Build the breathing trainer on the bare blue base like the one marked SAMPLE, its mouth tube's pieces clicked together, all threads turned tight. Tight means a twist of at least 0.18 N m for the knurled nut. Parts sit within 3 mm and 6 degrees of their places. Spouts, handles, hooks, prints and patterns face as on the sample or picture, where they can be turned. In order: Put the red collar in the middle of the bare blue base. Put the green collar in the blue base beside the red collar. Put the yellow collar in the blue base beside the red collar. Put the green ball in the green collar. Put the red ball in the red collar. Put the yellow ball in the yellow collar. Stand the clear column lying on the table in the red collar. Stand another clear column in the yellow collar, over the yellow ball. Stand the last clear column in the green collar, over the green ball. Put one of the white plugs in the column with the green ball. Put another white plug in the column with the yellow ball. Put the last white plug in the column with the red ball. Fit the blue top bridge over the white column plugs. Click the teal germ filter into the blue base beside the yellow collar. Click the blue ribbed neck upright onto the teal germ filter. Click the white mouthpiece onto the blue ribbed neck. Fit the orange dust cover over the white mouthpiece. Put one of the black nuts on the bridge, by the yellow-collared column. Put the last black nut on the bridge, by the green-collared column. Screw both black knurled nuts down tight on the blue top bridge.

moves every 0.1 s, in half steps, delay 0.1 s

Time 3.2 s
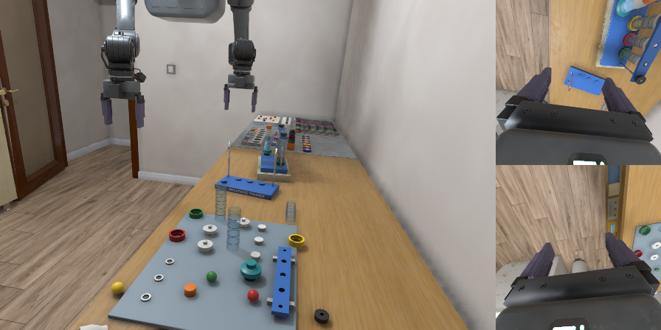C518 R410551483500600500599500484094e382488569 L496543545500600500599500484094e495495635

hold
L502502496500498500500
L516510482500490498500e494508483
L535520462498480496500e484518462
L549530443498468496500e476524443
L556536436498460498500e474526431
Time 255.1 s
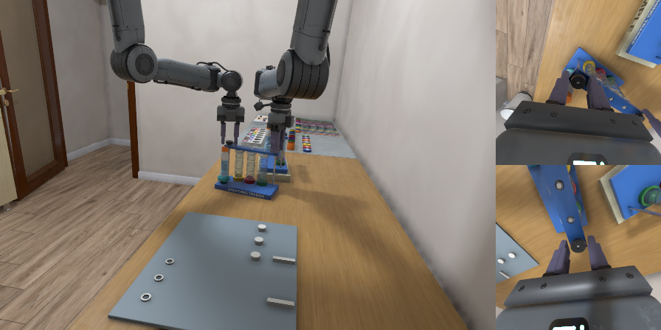C518 R530569503500600500526500597035e532504418 L489569519500600500596500527035e426504463

R500500500500400500500 L500500500502400500500
R500500500500400500500 L500500500502400500500
R500500500500398500500 L498500500500398500500
R500500500500400502500 L500500500500398500500
R500500500500400502500 L502500500500400500500
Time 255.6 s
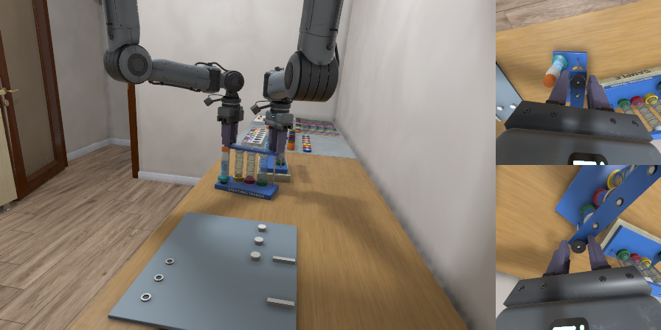C518 R530569503501600500433500575035e535504414 L489569519500600500531500595035e424504458

R500500502500400500500 L500500500500400500500
R500500500500400500500 L500500500500398500500
R500500500500398500500 L500500500500398500500
R500500500500398500500 L500500500500400500500
R502500500500400500500 L500500500500400502500
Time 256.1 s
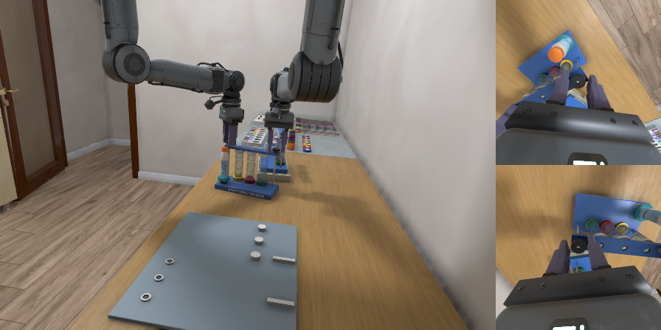C518 R530569503500600500401500486035e536504413 L489569519501600500438500579035e424504457

R500500500500400500500 L500500500500398502500
R500500500500400500500 L500500502500400500500
R500500500500398500500 L500500500500400500500
R500500500498398500500 L500500500500400500500
R500500502498400500500 L500500500502400500500
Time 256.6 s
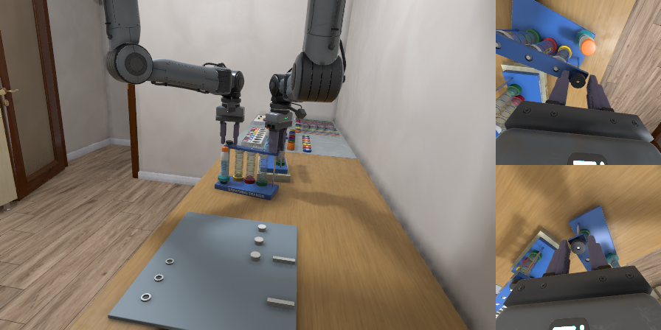C518 R530569503500600500457501410035e538504416 L489569519500600500400500492035e427504457

R498500502500400500500 L502500500502400502500e525498509
R500500500500400500500 L500500500500398500500
R502498500500400500500 L502500500500398500500
R498500500498398502500 L500500502500400502500
R500500500498398500465 L500500502500400500465
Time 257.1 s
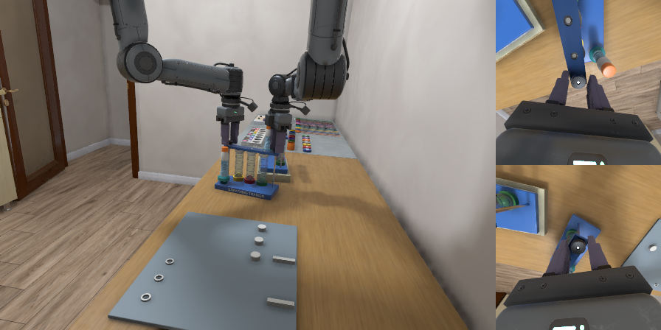C518 R530569503500600500551500414035e541503422 L489569519500600500451500413035e435503459

R500500500500400500500e516496520 L500500500500400500500e518498500
R502500498500408500500e505500507 L500500498500406500500e500500504
R498500500500442502500 L496500500500442502500
R498500500500480500500 L498500500500480500500
R502500500
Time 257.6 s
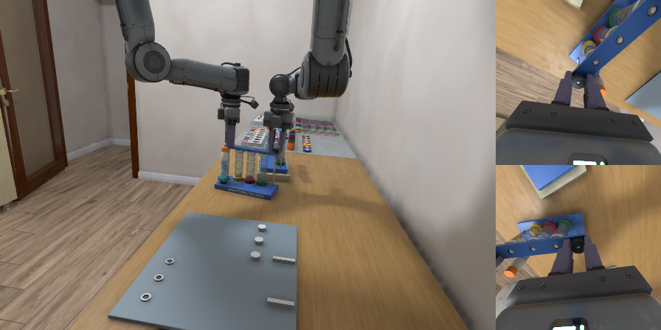C518 R530569503500600500596500471023e544502425 L489569519500600500523500403024e437503459

hold
hold
hold
R502500500500546500500 L500500500500544500500
R502500500500588500500 L500500502500588500500
R500500498500602500500 L498500500500602500500
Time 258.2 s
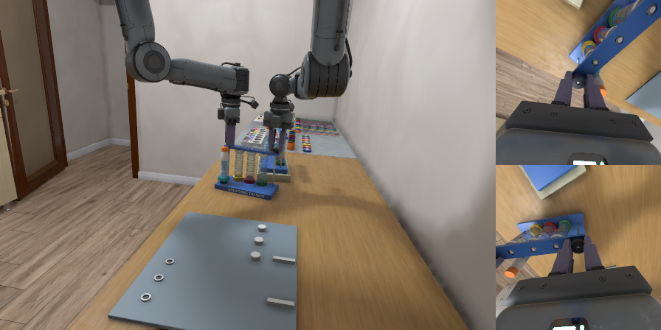C518 R530569503500600500591500459023e543503424 L489569519500600500511500401024e436503459

R500500500500602500500 L498500502500604500500
R500500500500602500500 L498500502500604500500
R500500500500602500500 L498500502500602502500
R502500500500602500500 L500500502500602502500
R502500500500602500500 L500500502500604500500
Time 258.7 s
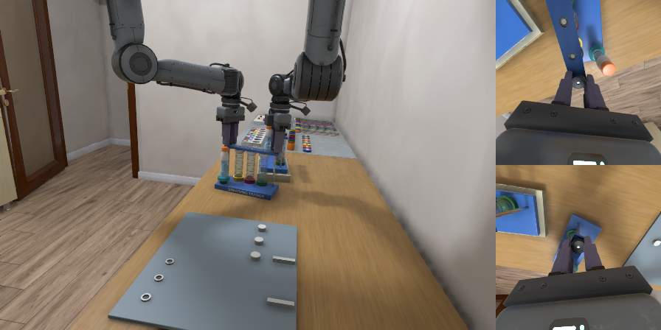C518 R530569503500600500507500400023e538504417 L489569519500600500418500443024e427504458

R502500500500602500500 L498500500500604500500
R500500500500602500500 L500500500500604500500
R502500500500600500500 L500500502500604500500
R502500500500600500500 L500500502500602500500
R502500500500602500500 L500500500502602500500
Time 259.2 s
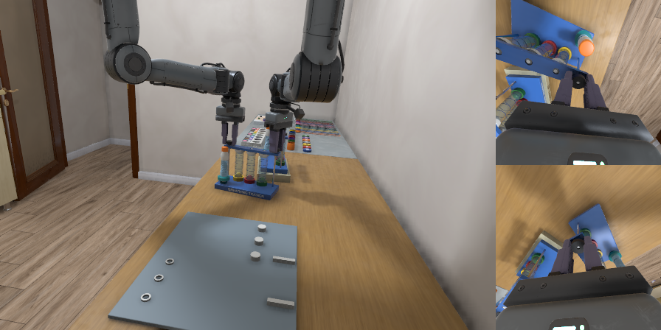C518 R530569503500600500427500432023e536504414 L489569519500600500404500528024e425504457

R502500500500602500500 L500500500502604500500
R502500500500602500500 L500500500500604500500
R502500500500600500500 L500500502500602500500
R502500500500600500500 L500500502500602500500
R502500500500602500500 L500500502500602500500
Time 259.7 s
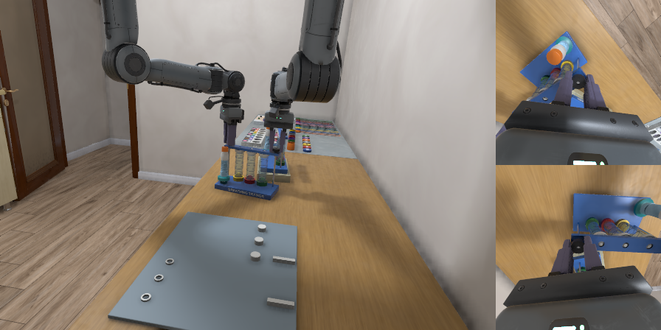C518 R530569503500600500403500523023e535504414 L489569519500600500470500595024e424504458

R502500500502602500500 L500500500500602500500
R502500500500602500500 L500500500500602500500
R502500500500602500500 L500500500500602500500
R500500500500600498500e483496522 L500500500500602500500
R500500500500602500500 L500500502500602500500
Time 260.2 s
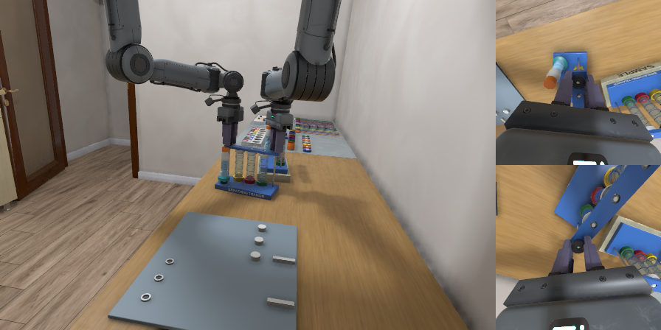C518 R530569503500600500474500597023e532504418 L489569519500600500571500571024e425504463

R500500500500602500500 L500500502500600500500
R500500500500600500500 L500500500500600500500
R500500500500600500500e480496520 L500500500500600500500
R500500500500602500500e487498511 L498500502500600500500e499498524
R500500500500594500500e493500505 L498500502500594500500e499500510
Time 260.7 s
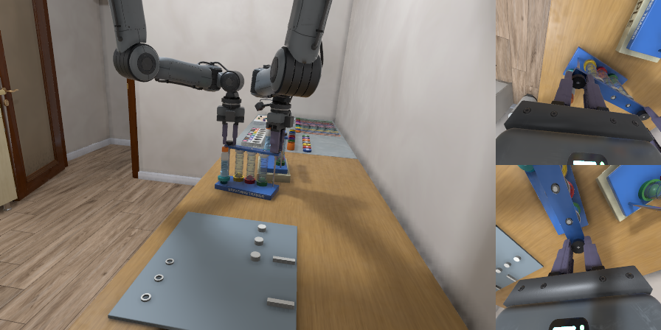C518 R530569503500600500559500581023e527502423 L489569519500600500600500490024e426503470

R500500500500558498500 L498500502500558500500
L498500502500518500500
hold
hold
R502500500500500498512 L498500502500498500511
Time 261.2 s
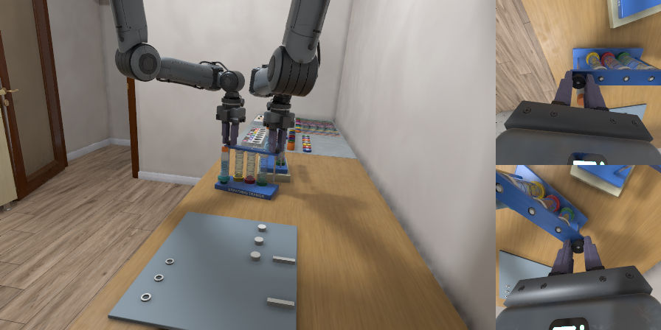C518 R530569503500600500588501547023e526502424 L489569519500600500585500447024e426503472

hold
hold
hold
hold
hold
R498500500500476500500 L502500498500478500500
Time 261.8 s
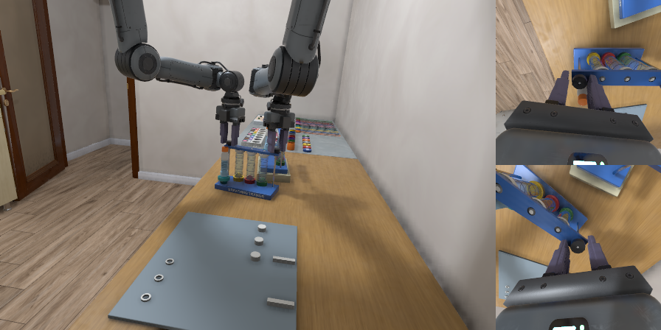C518 R530569503500600500588500547035e526502425 L489569519500600500585500447035e426503472

R500500500500434500500 L502500498500438500500
R500500498500406500500 L500500498500414500500
R500500498500400502500 L500500500500406500500
R500500500500400502500 L500500500502406500500
R500500502500398500500 L500500500502406500500
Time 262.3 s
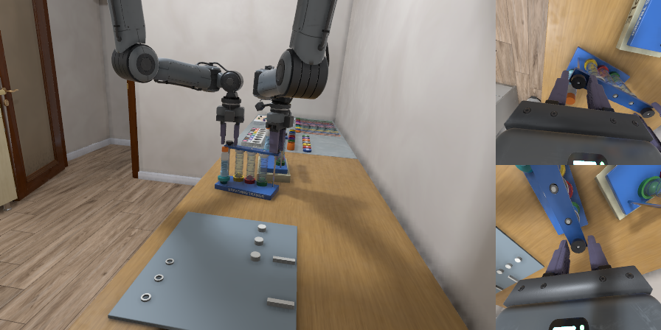C518 R530569503500600500535500594035e532504419 L489569519500600500599500512035e426504465

R500500500500398500500 L498500500500406500500
R498500500500400500500 L500500500500406500500
R500500500500400500500 L500500500500408500500
R500500500500400502500 L500500500500408500500
R500500500500400502500 L500500500502406500500
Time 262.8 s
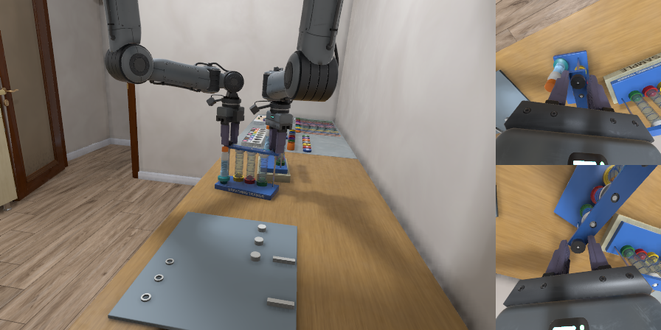C518 R530569503501600500449501586035e534504415 L489569519500600500559500581035e425504460

R500500500500398500500 L500500500502406500500
R500500500500398500500 L500500500500406500500
R502500500500400500500 L502500500500406500500
R500500500500400500500 L502500500500408500500
R500500500500400500500 L498500500500408500500
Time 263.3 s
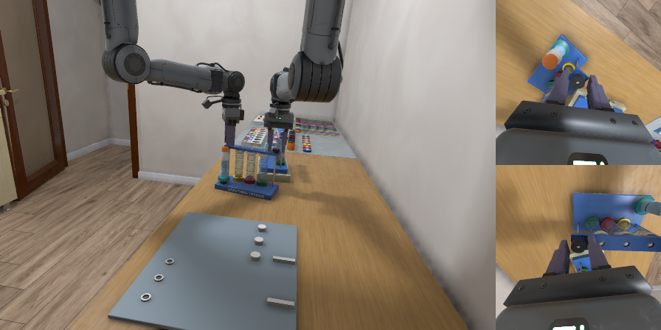C518 R530569503501600500400501506035e536504413 L489569519500600500471500596035e424504457

R500500502500400502500 L500500500500406500500
R500500500500400500500 L500500500500406500500
R498500500500398500500 L500498500500406500500
R500500500498398500500 L500500500500406502500
R500500502500400500500 L500500500500408502500
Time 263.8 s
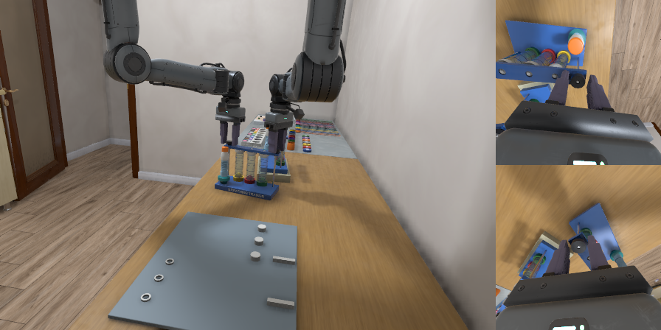C518 R530569503500600500440500420035e537504415 L489569519501600500407501536035e425504457

R500500502500400500500 L500500502500408500500
R500500498498400500500 L502500500500406500500
R500500500500400500500 L502500500500406500500
R500500500500398500500 L500500502502406500500
R500500500498398500500 L500500498500406500500e529496507
